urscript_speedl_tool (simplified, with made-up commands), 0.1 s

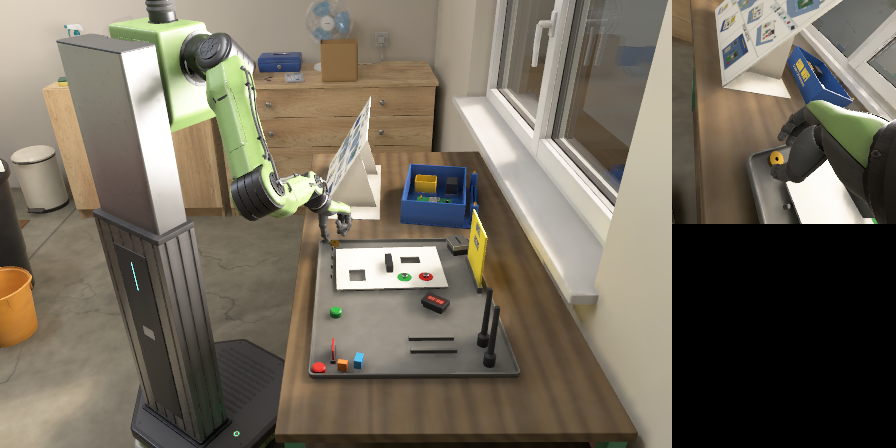R -22 783 1321, 2 100 2, 71 -3 70, 38, tips 14 20 124, 24 73 126, 6 73 125, -10 40 66. Base. Camera 825, -1 49 87, 100 2 0

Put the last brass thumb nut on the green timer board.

speedl(in_tool([-0.011, -0.013, 0.061, 0.00, 0.00, 0.00]), a=5)
rq_move(153)
set_thumb([0.000, 0.000, 0.000])
set_index([0.000, 0.000, 0.000])
set_middle([0.000, 0.000, 0.000])
set_ring([0.000, 0.000, 0.000])
set_base([0.000, 0.000, 0.00])
